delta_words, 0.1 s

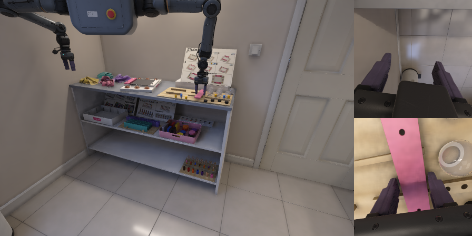R 182 389 1239, 0 100 0, 93 0 -36, 51. L -850 248 1394, 0 100 0, 86 0 -52, 76. Base. Camera 1239, 0 44 90, 100 -1 0

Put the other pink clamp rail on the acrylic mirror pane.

R right 0 tipaway 0 close 18 B500500500
